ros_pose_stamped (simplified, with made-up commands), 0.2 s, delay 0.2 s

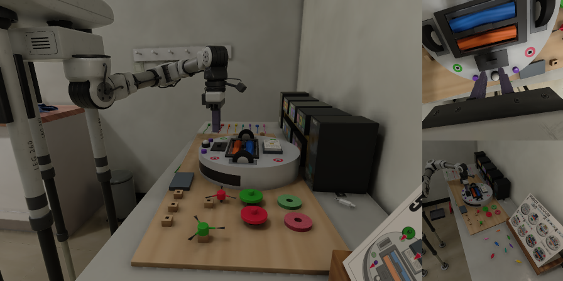R 620 70 151, 0 0 -100, -2 -100 0, 26. Base. Camera 720 -696 339, -15 95 -29, 99 15 -2
pose: {position: {x: 0.6202, y: 0.0702, z: 0.1511}, orientation: {x: -1.000, y: 0.012, z: 0.001, w: 0.000}}
gripper: {position: 0.0263}
base: {forward: 0.0000, left: 0.0000, turn_left: 0.000}

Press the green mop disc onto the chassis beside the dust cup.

pose: {position: {x: 0.6731, y: -0.0367, z: 0.1512}, orientation: {x: -1.000, y: 0.012, z: 0.000, w: -0.001}}
gripper: {position: 0.0300}
base: {forward: -0.0001, left: 0.0000, turn_left: 0.000}
